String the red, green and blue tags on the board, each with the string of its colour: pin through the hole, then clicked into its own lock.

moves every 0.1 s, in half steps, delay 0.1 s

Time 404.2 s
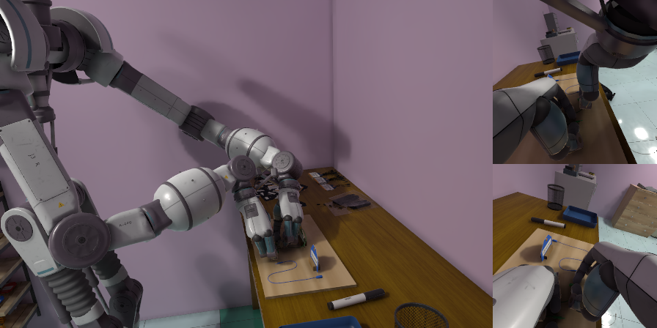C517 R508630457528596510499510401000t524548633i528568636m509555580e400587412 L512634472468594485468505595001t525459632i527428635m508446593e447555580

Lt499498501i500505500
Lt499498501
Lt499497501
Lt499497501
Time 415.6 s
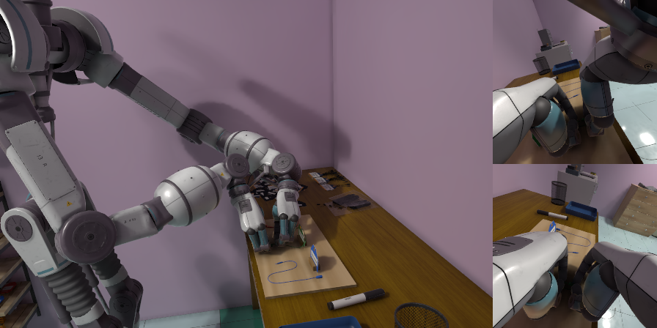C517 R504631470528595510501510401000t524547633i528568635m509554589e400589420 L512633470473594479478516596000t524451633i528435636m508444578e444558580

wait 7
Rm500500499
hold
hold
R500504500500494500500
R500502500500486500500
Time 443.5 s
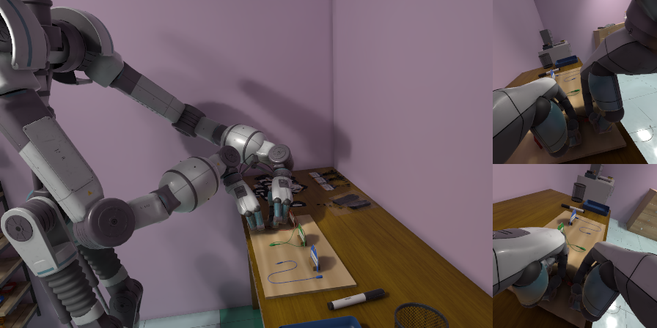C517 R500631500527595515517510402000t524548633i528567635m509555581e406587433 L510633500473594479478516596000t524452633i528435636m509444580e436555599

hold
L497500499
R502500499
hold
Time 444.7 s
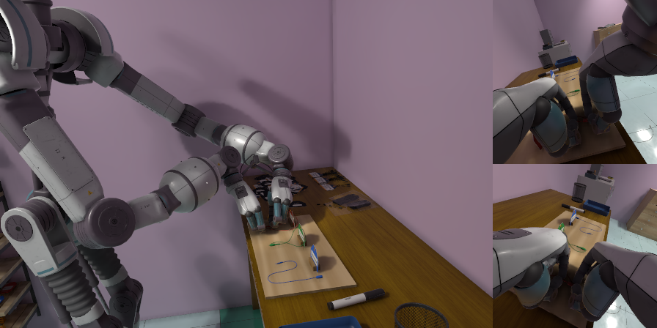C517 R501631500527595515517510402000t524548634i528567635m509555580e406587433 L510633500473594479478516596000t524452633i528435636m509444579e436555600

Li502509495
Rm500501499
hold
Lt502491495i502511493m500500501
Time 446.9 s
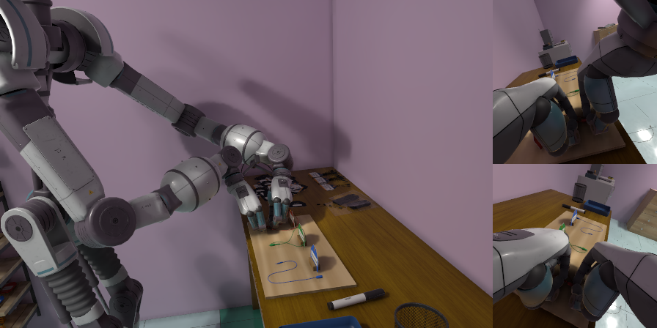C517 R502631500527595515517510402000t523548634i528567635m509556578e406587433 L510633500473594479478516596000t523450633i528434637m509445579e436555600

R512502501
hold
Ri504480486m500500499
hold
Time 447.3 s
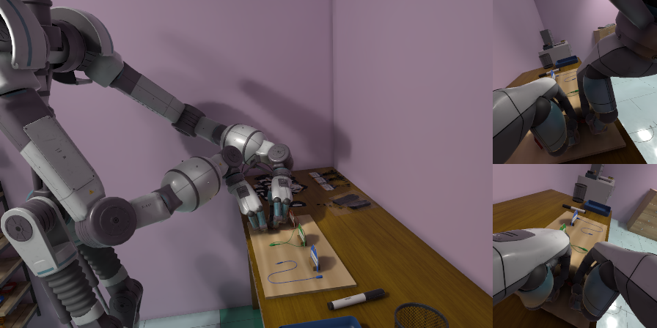C517 R502631500527595515517510402000t523548634i528567635m509556579e407587434 L510633500473594479478516596000t523450633i527434637m509445579e436555600

hold
R510502502500502500500 L490504498500496500500
L490504498500492500500
R510502502500504500500 L488504499500492500500
L488504499500492500500
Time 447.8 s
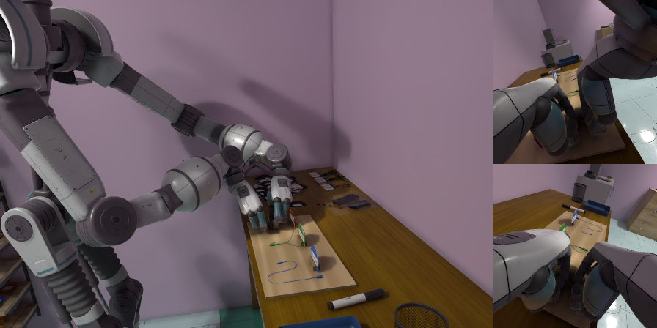C517 R503631500527595514516510402000t523548634i528568635m509556578e407587434 L510633500474594478474516595000t522450633i527434637m509445579e435555601

R510502502500502500500
hold
R510502502t505522486i504480487
hold
hold
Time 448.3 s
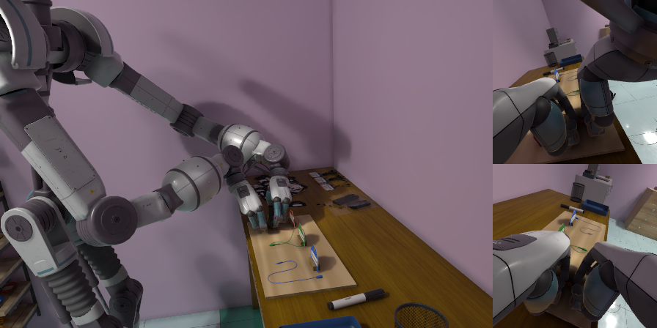C517 R503631500528595514514510402000t523548634i528568635m509556578e407587435 L510633500475594477472516595000t522450633i527434637m509445579e433555602

R510502502 L490506498
Le498496505
R510502502
hold
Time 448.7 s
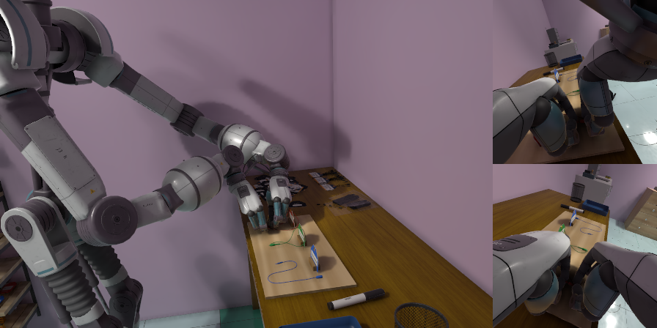C517 R503631500528595514514510402000t523548634i528568635m509556578e407587435 L510633500475594477472516595000t522450633i527434637m509445579e434555602

L487506498
hold
R510502502 Lt507481489i505523482
Lt506480487i505522483
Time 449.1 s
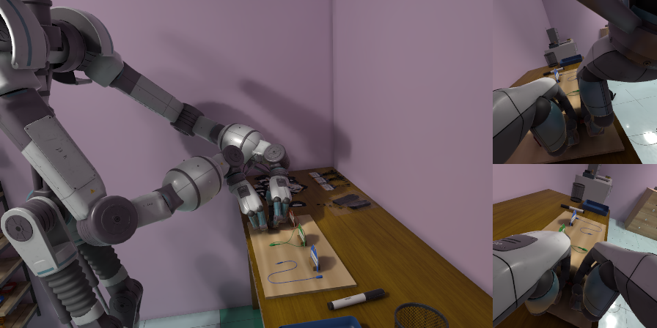C517 R503631500528595514514510402000t523548634i528568635m509556578e407587435 L510633500475594477472516595000t521450633i527434637m509445579e434554603

R510502502 L487506498
hold
hold
L495504498
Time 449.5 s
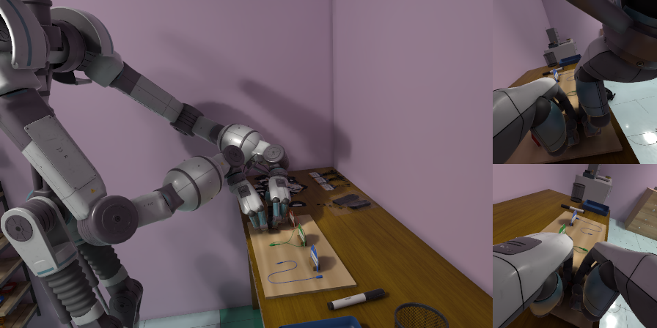C517 R503631500528595514514510402000t523548634i528568635m509556578e407587435 L509633500475594477472516595000t522450632i528434637m509445579e433554603

R505502502
L496502500
hold
hold
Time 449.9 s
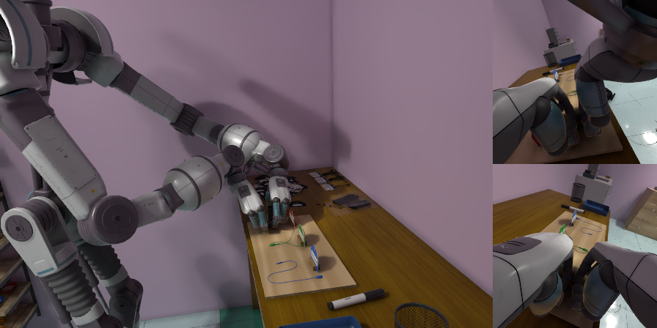C517 R503631500528595514514510402000t523548634i528568635m509556578e407587435 L509633500475594477472516595000t522450632i528434637m509445579e434554603

R503502501t505521487i504481488
R500502500t504517490i503484490
R497502499t504515491i503486492
R497502499t503513492i502488493
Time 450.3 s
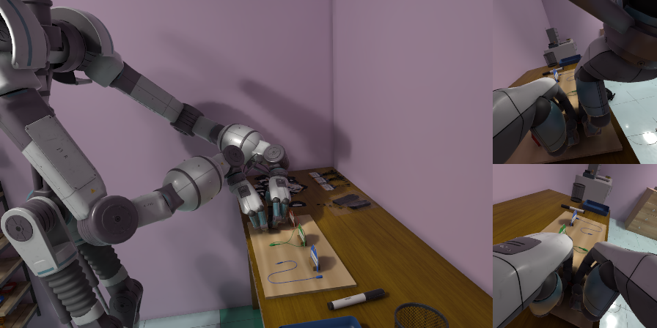C517 R503631500528595514514510402000t523548634i528568635m509556578e407587435 L509633500475594477472516595000t522450632i528434637m509445579e434554603

R498502501t503512493i502489494
Rt503511494i502490494
Ri502491495
Rt503510494
Rt503510495
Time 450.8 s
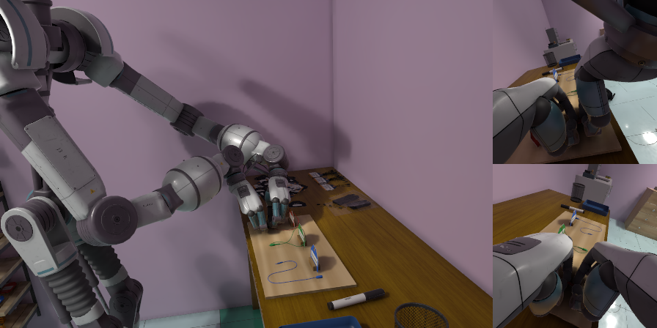C517 R503631500528595514514510402000t523548634i527567635m509556578e407587435 L509633500475594477472516595000t522450632i528434637m509445579e433554603

Rt502509495i501492495 L500502500
R500502500
R498502501e505498497
Rt502508495i501493496 L502502499t506482489i505521484
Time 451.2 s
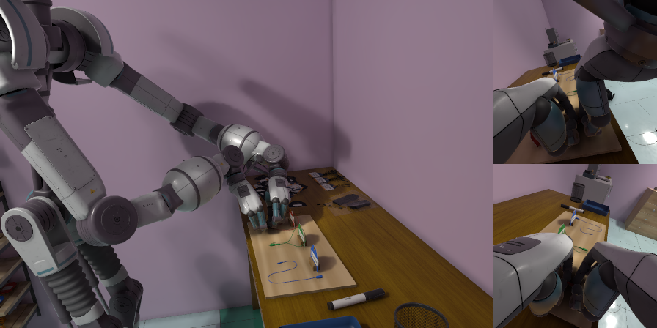C517 R503631500528595514514510402000t523548634i527567635m509556578e407587435 L509633500475594477472516595000t522450632i528434637m509445579e433555603

Rt502507496i501494497 Lt505486492i504517488m500499499
Rt502508496i501493497 Lt504489494i503514490m500499498
Rt502509495i502492496 Lm500499499
Lt505486492i504516488
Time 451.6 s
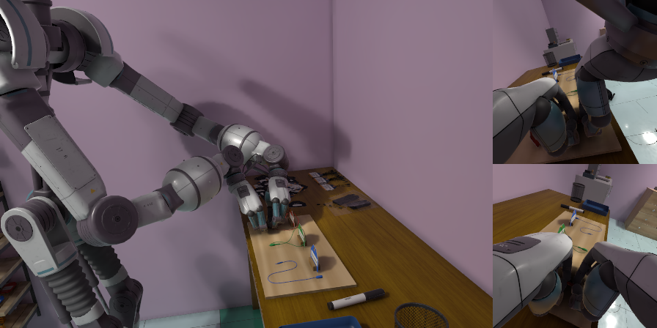C517 R503631500528595514514510402000t523548634i527567635m509556578e407587434 L509633500475594477472516595000t522450632i527435637m509444578e433555603

Lt505483490i504519486m500500501
Lt506481489i505521485
L500502500t506480488i505522484
R503500501
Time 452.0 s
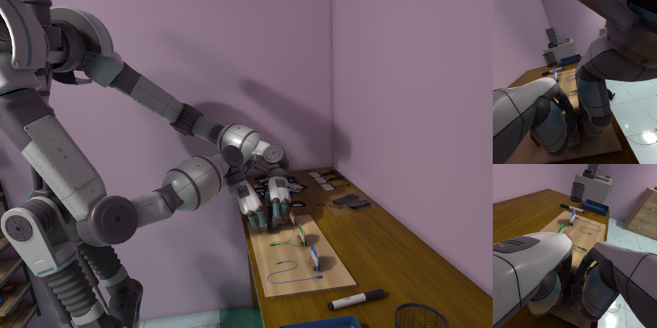C517 R503631500528595514514510402000t524548634i528568635m509556578e407587434 L509633500475594477472516595000t522450632i528435637m509443578e434555603

hold
hold
Lt503489495i502512493
Lt500501500i500501500
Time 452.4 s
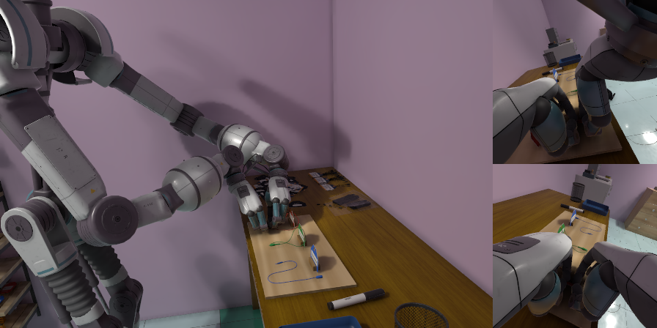C517 R503631500527595514514510402000t524548634i528568635m509556578e407587434 L509633500475594477472516595000t522450632i528435637m509444578e433555603

Li499499500
hold
Rt500506497i500494497 Lt500502500i499497500m500501502
Rt500504498i500496498 Lt500503500
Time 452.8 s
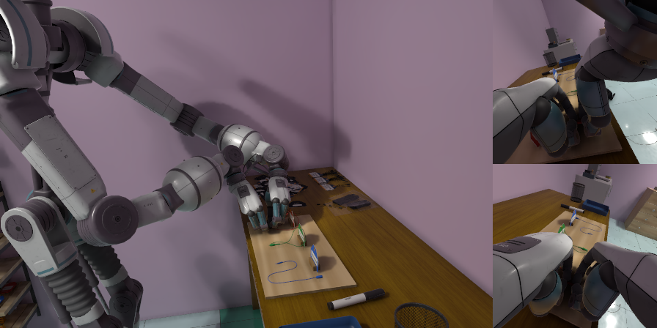C517 R503631500528595514514510402000t524548634i528568635m509556578e407587435 L509633500475594477472516595000t522451632i528434637m509444578e433555603

Rm500500501 Lt500508501i499494500m500501503
Lt501513503i499491499m500501507
Lt502514503m500502509
Lt502513502m500501509
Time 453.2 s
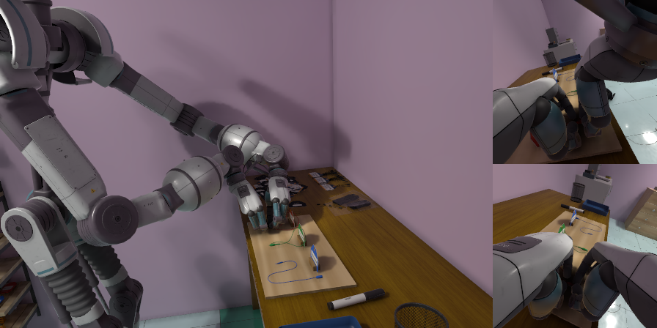C517 R503631500528595514514510402000t524548634i528568635m509556579e407587435 L509633500475594477472516595000t523456632i527428637m509445582e434555603

Lt502510501i500499499m500500506
Lt501508501m500499504
hold
Lt500504501
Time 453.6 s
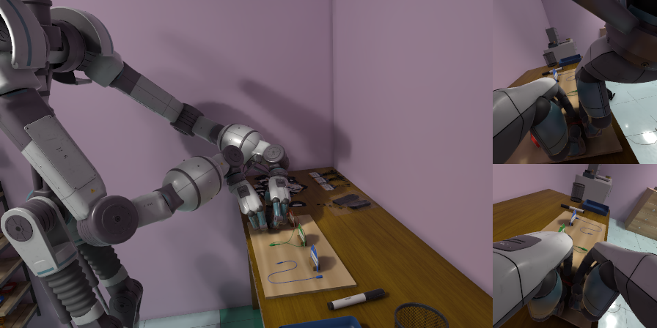C517 R503631500528595514514510402000t524548634i528567635m509556579e407587435 L509633500475594477472515595011t526466632i527424635m509446592e434554603

Lt499502501m500500501
Lt499501501
hold
Lt499500501
Lt498500501
Lt498499501
hold
Lt498499502
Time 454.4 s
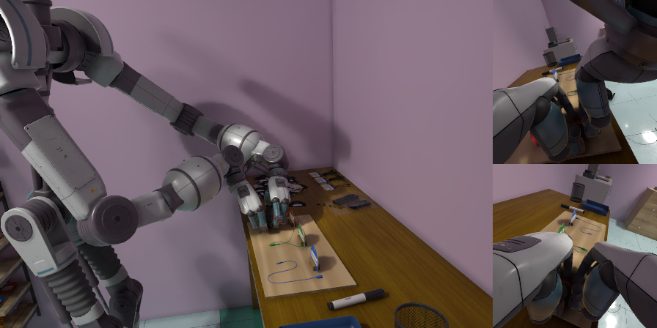C517 R503631500528595514514510402000t523548634i528567635m509556579e407587435 L509633500475594477472515595009t525464632i527424635m509446593e434554603

L500504500498500501500t498500502
Lt497500502
Lt497500502
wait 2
L504506498
